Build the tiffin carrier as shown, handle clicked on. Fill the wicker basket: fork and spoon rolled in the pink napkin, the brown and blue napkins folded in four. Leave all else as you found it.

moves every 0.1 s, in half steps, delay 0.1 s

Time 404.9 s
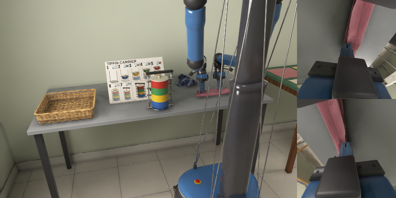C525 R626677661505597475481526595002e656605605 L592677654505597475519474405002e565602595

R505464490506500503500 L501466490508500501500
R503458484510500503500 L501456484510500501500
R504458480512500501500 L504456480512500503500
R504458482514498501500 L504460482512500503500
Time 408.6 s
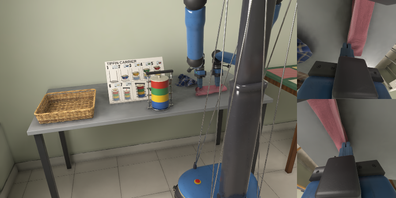C525 R624674673504598483481518596002e654603611 L589673665504598483519482403002e565600600

R500516500 L500518500
hold
hold
hold
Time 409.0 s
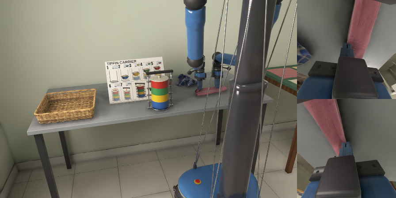C525 R624678673503599486481514597002e654604610 L589678666503599486520486403002e566600600

hold
hold
R500504502506500501500 L500504500506500501500
R497506506512498503500 L500510500512500501500
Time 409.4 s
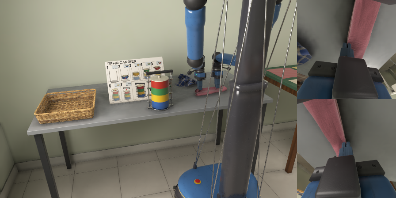C525 R624678673503599487481514597002e654604610 L589678666503599487520486403002e566600599

R497508508514498503500 L500512500514498503500
R499510508514500503500 L500510502514498503500
R499512506514500503500 L500510502514500503500
R500510502510500503500 L500512500510500503500
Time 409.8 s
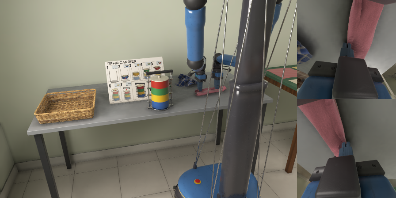C525 R623680675501600496480504598002e655604607 L589680666501600497520497402002e565602595

R500510500 L500512500
R502510500502500500500 L500512500
hold
R502508500
